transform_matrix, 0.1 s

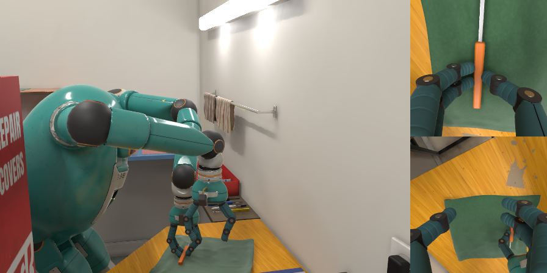R 442 -359 849, -1 0 -100, -99 16 1, 61, tips 0 -39 145, 12 39 147, -12 38 147. L 365 -188 717, -1 0 -100, 99 -15 -1, 7, tips 0 12 145, 12 -12 146, -12 -12 146. Base. Camera 450 -1302 1276, -2 98 -18, 100 2 0
right matrix: -0.164 -0.986 -0.006 0.442 -0.986 0.164 0.001 -0.359 0.000 0.007 -1.000 0.849; gripper: 0.061; thumb: 0.000 -0.039 0.145; index: 0.012 0.039 0.147; middle: -0.012 0.038 0.147
left matrix: 0.146 0.989 -0.007 0.365 0.989 -0.146 0.005 -0.188 0.004 -0.008 -1.000 0.717; gripper: 0.007; thumb: 0.000 0.012 0.145; index: 0.012 -0.012 0.146; middle: -0.012 -0.012 0.146
base: 0.000 0.000 0.000

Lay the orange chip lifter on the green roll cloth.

right thumb: 0.000 -0.040 0.146
left matrix: 0.146 0.989 -0.007 0.365 0.989 -0.146 0.005 -0.187 0.004 -0.008 -1.000 0.718; gripper: 0.000; thumb: 0.000 0.010 0.143; index: 0.012 -0.010 0.145; middle: -0.012 -0.010 0.145
